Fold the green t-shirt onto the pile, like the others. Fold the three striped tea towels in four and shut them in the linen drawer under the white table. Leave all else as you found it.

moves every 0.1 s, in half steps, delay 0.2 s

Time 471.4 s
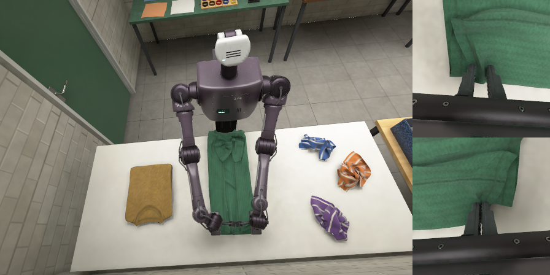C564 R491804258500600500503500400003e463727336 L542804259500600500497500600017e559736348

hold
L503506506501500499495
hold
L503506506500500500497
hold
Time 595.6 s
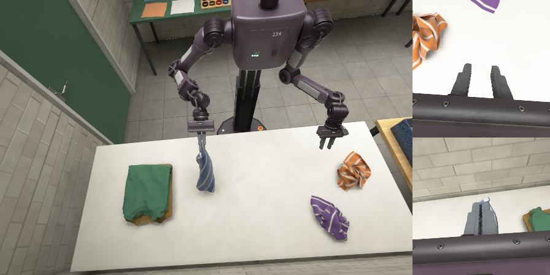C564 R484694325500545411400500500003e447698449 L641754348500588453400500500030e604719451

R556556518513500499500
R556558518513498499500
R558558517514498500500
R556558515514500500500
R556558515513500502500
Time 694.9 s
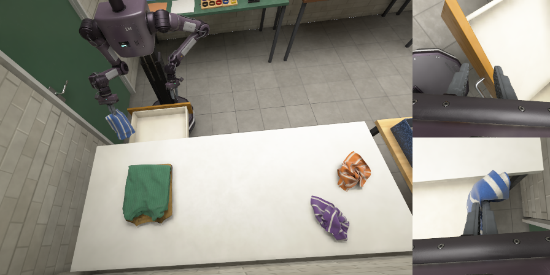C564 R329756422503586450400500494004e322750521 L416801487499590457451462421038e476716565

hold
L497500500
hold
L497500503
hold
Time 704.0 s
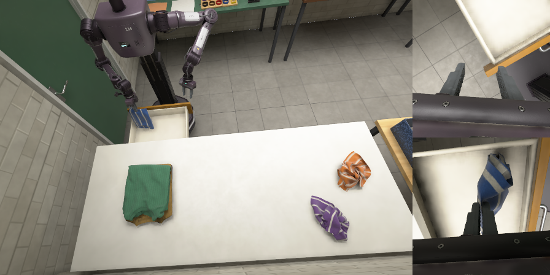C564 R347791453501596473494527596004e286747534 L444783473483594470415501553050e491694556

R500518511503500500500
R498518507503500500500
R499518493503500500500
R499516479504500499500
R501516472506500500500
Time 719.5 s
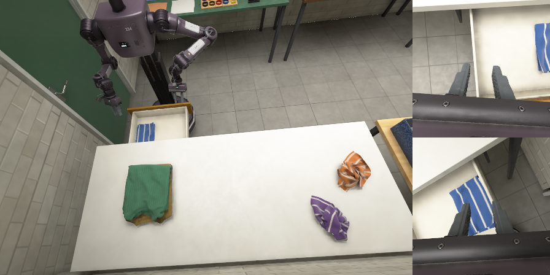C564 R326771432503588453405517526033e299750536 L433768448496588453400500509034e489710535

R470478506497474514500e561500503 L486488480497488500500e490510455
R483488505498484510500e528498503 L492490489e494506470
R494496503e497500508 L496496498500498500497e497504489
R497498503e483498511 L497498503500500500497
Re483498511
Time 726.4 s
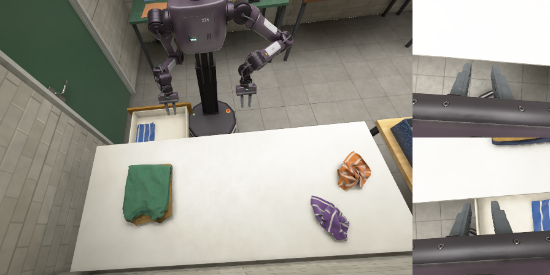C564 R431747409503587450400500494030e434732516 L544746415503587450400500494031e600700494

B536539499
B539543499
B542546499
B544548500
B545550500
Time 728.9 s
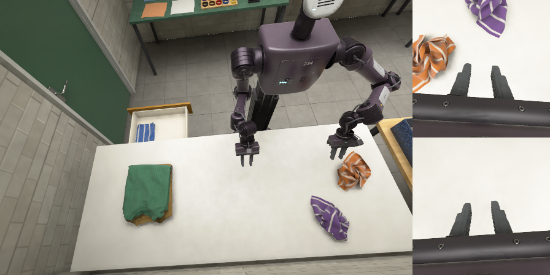C564 R534747326502587450400500495030e537732433 L647747331502587450400500495031e703700409

hold
B504497500
L497498503 B515491500
B526485500
B529482499
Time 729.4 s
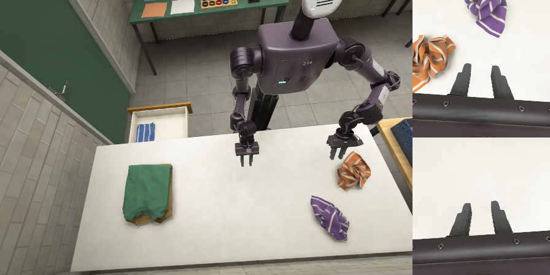C564 R534746325502587450400499495030e536732433 L647747331502587450400500495031e702700409

B525485499
B513492500
hold
hold
hold
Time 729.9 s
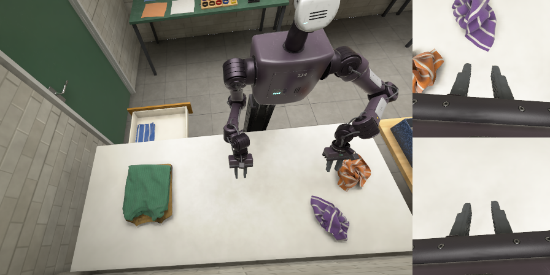C564 R525748310503587451400500495030e529732420 L638747315503587451400500495031e695700396

hold
hold
hold
hold
hold
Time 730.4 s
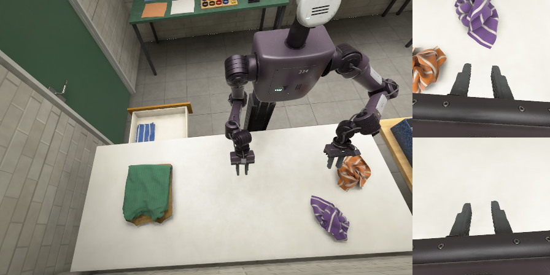C564 R527746313502587450400499495030e530732420 L640747319502587450400500495031e696700397

hold
L497516494504490504500e490506481
L493536481510478510500e484510466
L491542476511474512500e482510461
L491542479513476510500e484506463
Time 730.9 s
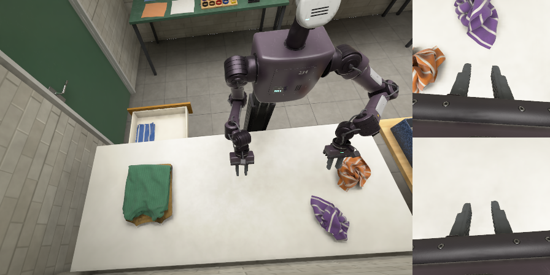C564 R527746313502587450400500495030e530732421 L639748318503587452400498492031e695700395

L493540481513476510500e487502466
L493538484511476512497e487502469
L493538484511476512500e485502470
L493538481510474510500e484504469
L492538480510474510500e479510473
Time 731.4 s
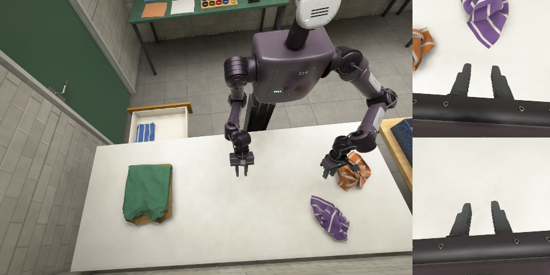C564 R527747313502587450400500495030e530732421 L637760312503593463406490467031e691702386

L491540479511476512500e474516475
L493540479511474509500
L495538477513472505500
L495536477513472505500
L493536476513470505500
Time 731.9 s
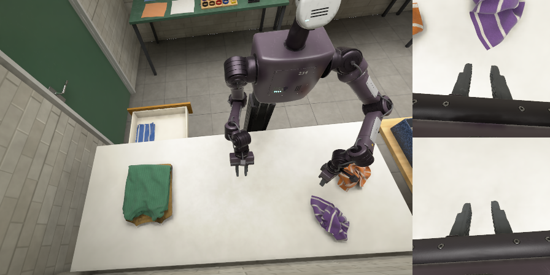C564 R527747313502587450400500495030e530732420 L636772305502597474419487444028e684705378

L496538476513470505500
L496538476513472505500
L496536476513472505500
L493536476513470505500
L493538476513470505500
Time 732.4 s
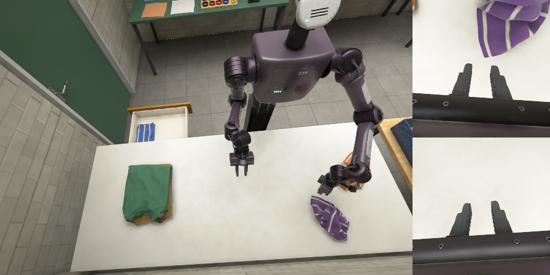C564 R527747313502587450400500495030e530732421 L635783298503599488438493422028e673709369

L493534479513474505500
L496518487507484502500
L499504499
hold
L501498504499500501500
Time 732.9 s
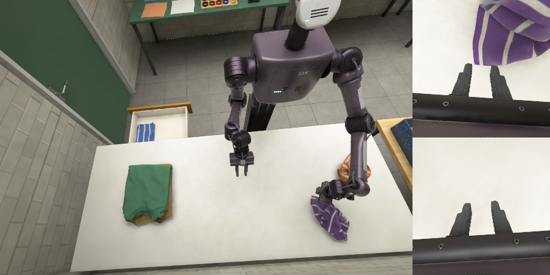C564 R527747313502587450400500495030e530732421 L633792292500600500459500409028e661708359

L500498503
L501504501
L504530499500494500500
L506554497500488500500
L504544499
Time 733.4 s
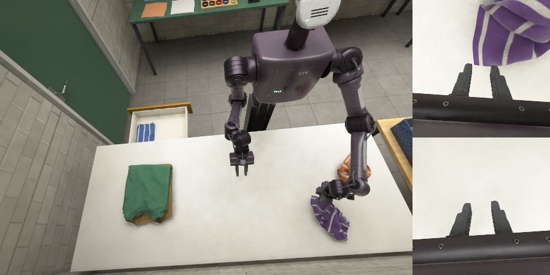C564 R527747313502587450400500495030e530732421 L634793292500600500459500409028e662708360

L501522501
L499514501
L497514503
hold
L500500503
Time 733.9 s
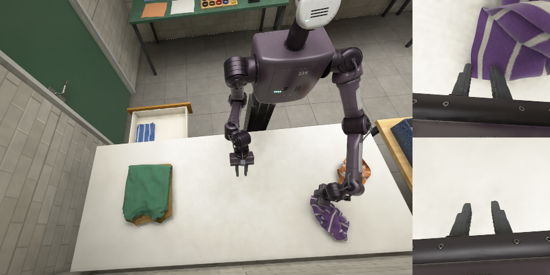C564 R527747313502587450400500495030e530732421 L635803291500600500464500407028e658710359

hold
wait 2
L500500503
L499502501
L499504501
L500504503
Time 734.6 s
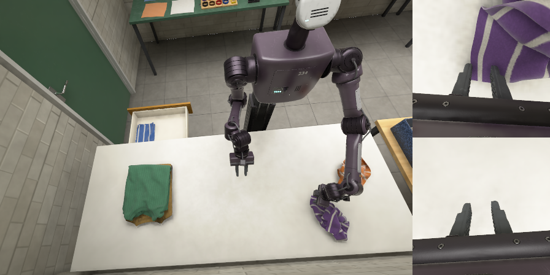C564 R527747313502587450400500495030e530732421 L635805291500600500464500407028e658710359

hold
L500504503
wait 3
L500504503500500500492
hold
hold
L500502503
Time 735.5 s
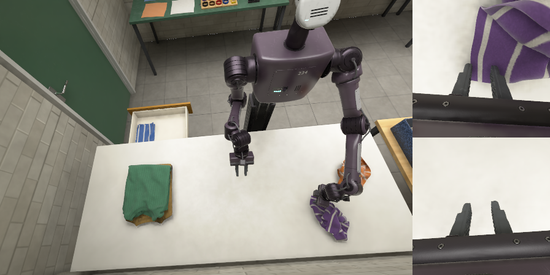C564 R527747313502587450400500495030e530732421 L634805291500600500464500407028e657710359

L501502504500500500492
L501504504
L500504506500500500497
hold
hold
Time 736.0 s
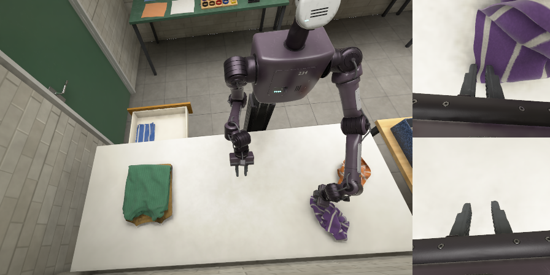C564 R527747313502587450400500495030e530732421 L634805291500600500464500407013e657710359

hold
L501504504500500500496
hold
L501504504501498499497
hold
L500504506500500500500
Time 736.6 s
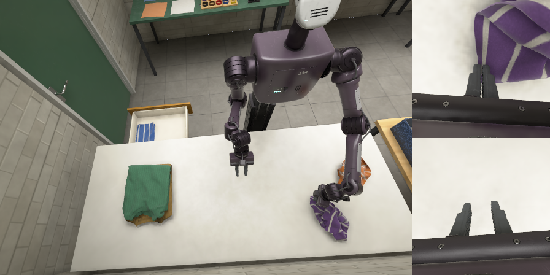C564 R527747313502587450400500495030e530732421 L634805291499600499464499407002e657710359

hold
hold
hold
L500484500501500499510
L500474500501500499538
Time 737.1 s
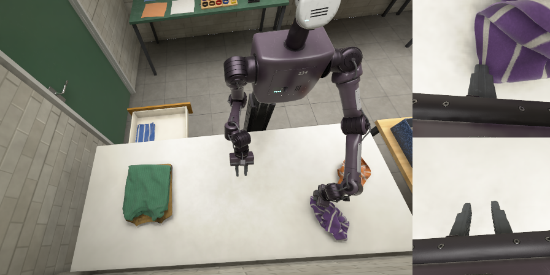C564 R527747313502587450400500495030e530732421 L634805291500600499464499407000e657710359

L500478497
L500490500
L499492499
L499494499
L500496500
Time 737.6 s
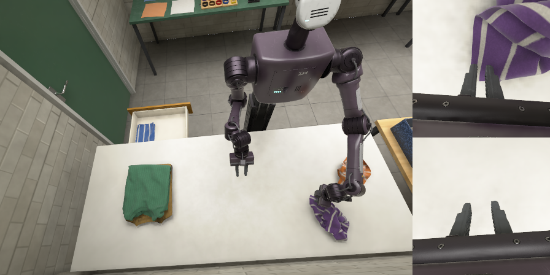C564 R527747313502587450400500495030e530732421 L635801290500600500465500406019e658709359

hold
hold
hold
L496506504500502500500
L490514504
L487516504500502500500
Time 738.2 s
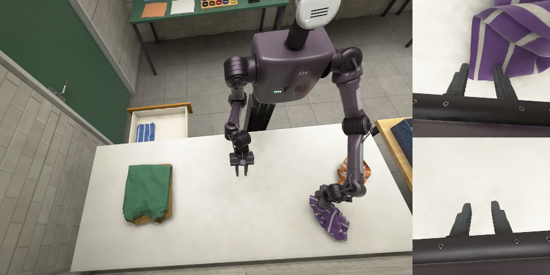C564 R527747313502587450400500495030e530732421 L635800289500600500464500407038e658709358

L487514504
L491508505
hold
hold
hold
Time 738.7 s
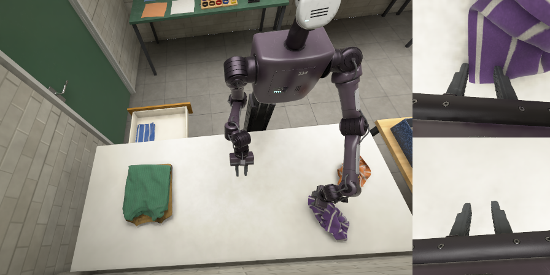C564 R527747313502587450400500495030e530732421 L632804290500600500463500407038e655709358

hold
L499502501
hold
L500502503
hold
L500504503
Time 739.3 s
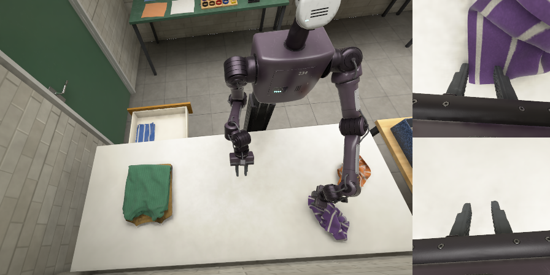C564 R527747313502587450400500495030e530732421 L632805290500600500463500407038e655709358

hold
L500506503
hold
hold
L500504503500500500492
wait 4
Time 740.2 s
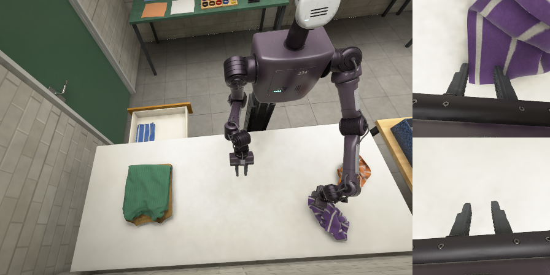C564 R527747313502587450400500495030e530732420 L632805290500600500463500407038e655709357

hold
L500506506500500500495
hold
L500504506500500500492
hold
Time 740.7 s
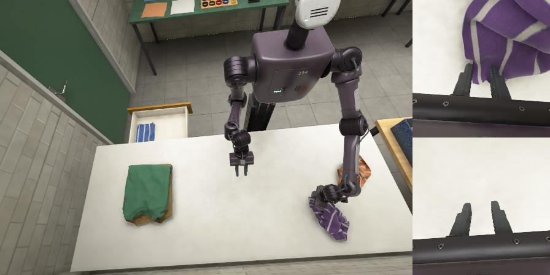C564 R527747313502587450400500495030e530732421 L632805289500600500463500407026e655709357

hold
L501506504
L501506504501500499492
hold
hold
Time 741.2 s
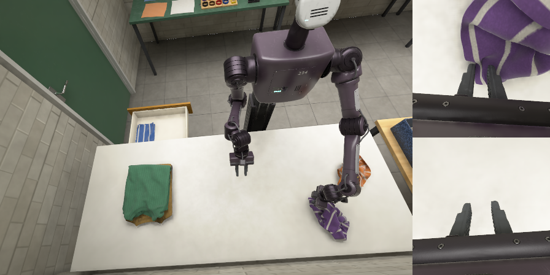C564 R527747313502587450400500495030e530732421 L632805290500600500463500407012e655709358

L500504506
hold
hold
L500506506500500500496
hold
hold
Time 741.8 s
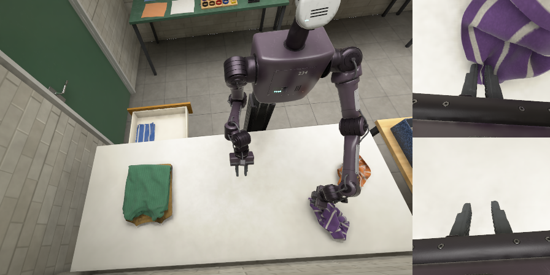C564 R527747313502587450400500495030e530732421 L632805289500600500463500407010e654709357

hold
L501506507500500500497
hold
hold
hold
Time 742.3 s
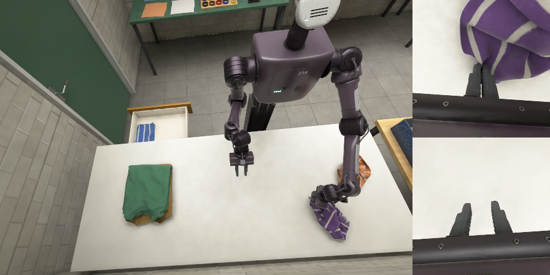C564 R527747313502587450400500495030e530732421 L632805289500600500463500407002e655709358

L504470502496506498500
L507440499492512497500
L509428497490516498500
L507426499490516498500
L506424494490514498500
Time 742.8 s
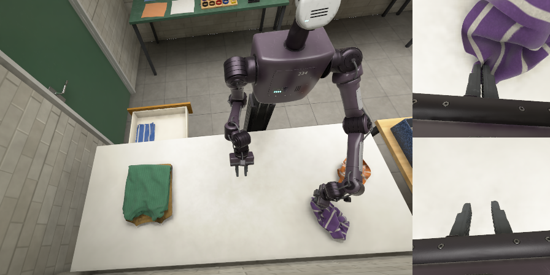C564 R527747313502587450400500495030e530732421 L633797289501600495457496410002e660710360

L503426494489516497500
L503434494485520493500
L500442497482524490500
L497444497480526488500
L497442497481526485500e530484508
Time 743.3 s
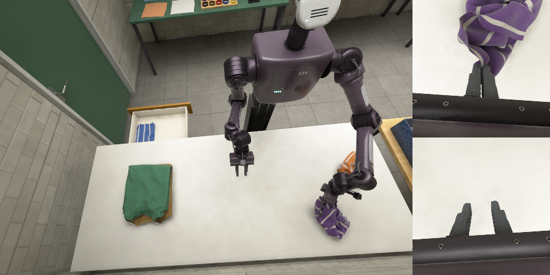C564 R527747313502587450400500495030e530732421 L634777287503598482442487420002e669707364

L497442497481528485500
L497440494481528485500
L496442496480526488500
L496442496480526488500
L497442497481526485500
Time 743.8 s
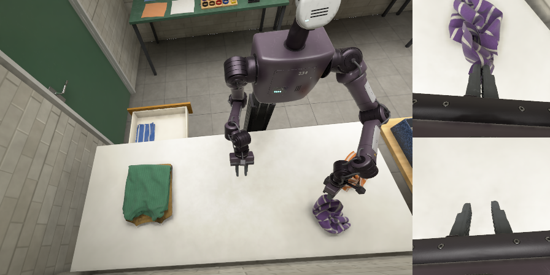C564 R527747313502587450400500495030e530732421 L634761286509592462421483441002e677704367

L496442498481526485500
L494442497479526487500
L494440497479526487500
L494440497479528487500
L493440498481526485500
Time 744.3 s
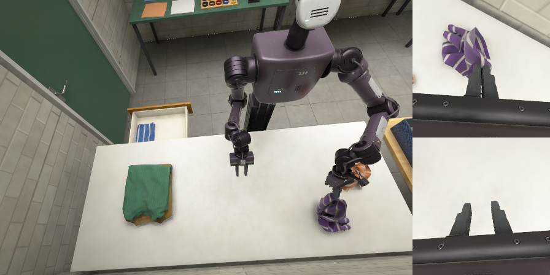C564 R527747313502587450400500495030e530732421 L633745284508582443407485466002e685699371

L489444500482522481500
L486450500485520476500e504480490
L486452500486518474500
L486452500485516473500
L486452503486516471500
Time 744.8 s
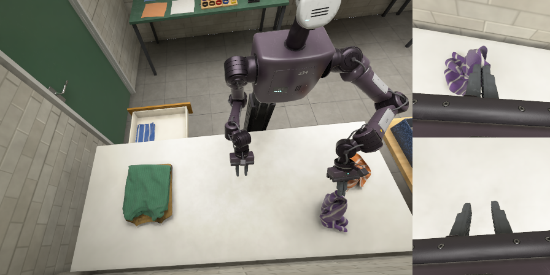C564 R527746313502587450400500495030e530732421 L631731284507571430401497487002e691693374

L486450503485516473500
L484450501485516473500
L484450501486518474500
L484450501486518474500
L486450503485516473500
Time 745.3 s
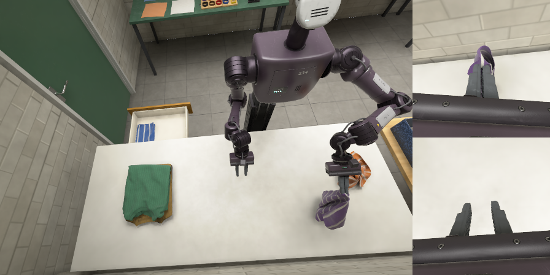C564 R527747313502587450400500495030e530732421 L627717283512556418403525503002e690690371

L483450502485516473500
L483450502485518473500
L483450502486518471500
L483448502485518473500
L483450502486516474500e513438493
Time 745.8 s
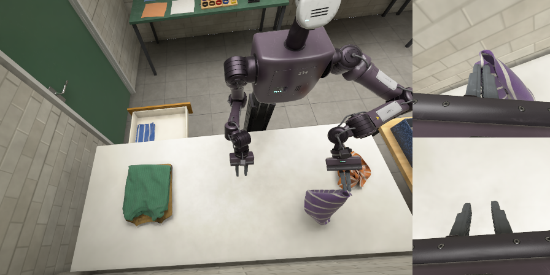C564 R527747313502587450400500495030e530732421 L623704283510542410415550513002e693681369

L482450504486516474500e507440493
L479456504488514470500e497464486
L477462505491508467500e484496474
L476466504492506466500e475512468
L476468504492506466500e474512470
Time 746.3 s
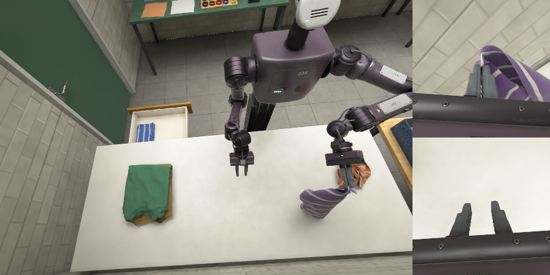C564 R527747313502587450400500495030e530732420 L619691283506528404434573517002e696668367

L476466507491506467500e475510471
L476464507491506467500e474508473
L476466507492506466500e475508474
L476466507492506466500e476504475
L476464507491506467500e478496477
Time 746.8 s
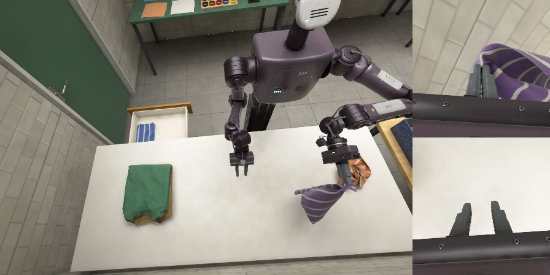C564 R527747313502587450400500495030e530732420 L612682284508518402462591514002e689671360

L474464505491506467500e478492477
L474466505491506467500e478486477
L476468507492506469500e481486480
L484480507495502480500e489490488
Le496492496
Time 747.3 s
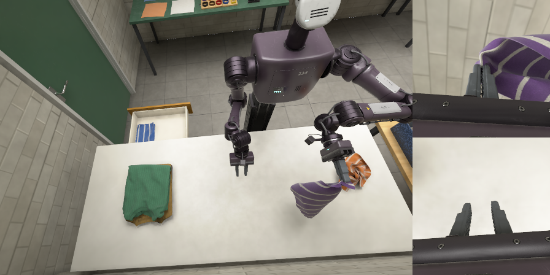C564 R527747313502587450400500495030e530732421 L606674284506508400494600508002e683671354

hold
hold
hold
hold
L498496504 B498496500
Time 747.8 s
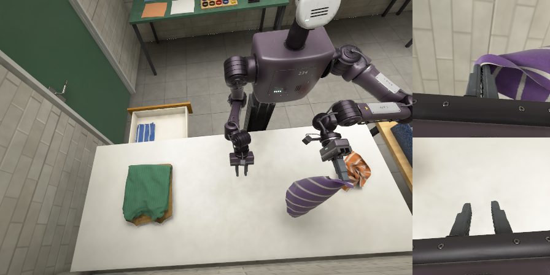C564 R527747313502587450400500495030e529732421 L605672285506506400499600506002e682671352

B493488500
B486478500
L487494510 B480468500
B475459499
B471453499
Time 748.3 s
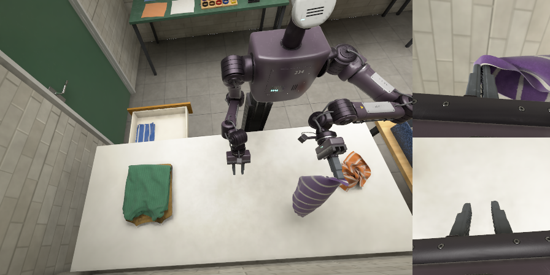C564 R521747316502587450400499495030e525732424 L599673287506507400499600506002e676671355

B469449500
B468447500
B468448500
B469450500
B472455500
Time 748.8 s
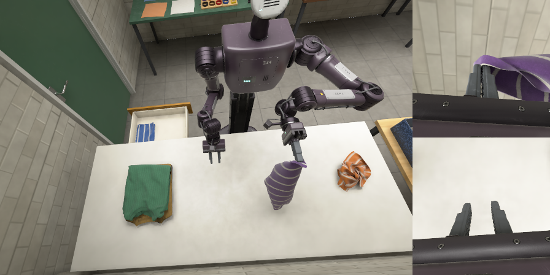C564 R491747332502587450400500495030e497732438 L569672304506506400499600506002e649671370

B476462500
B481470499
B487479500
B494489500
hold
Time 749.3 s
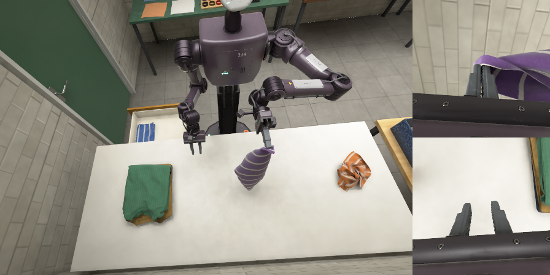C564 R469747344503587450400500495030e473732452 L547672316506506400500600506002e625671383

hold
hold
hold
hold
hold
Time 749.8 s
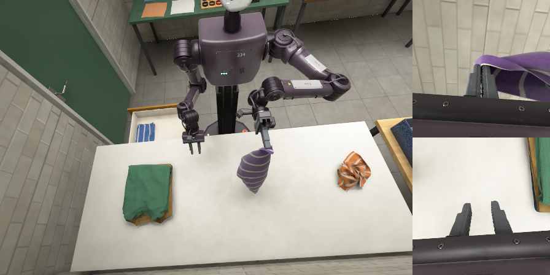C564 R468747345502587450400499495030e470732453 L546673316506507400499600507002e622670385

hold
hold
hold
hold
hold
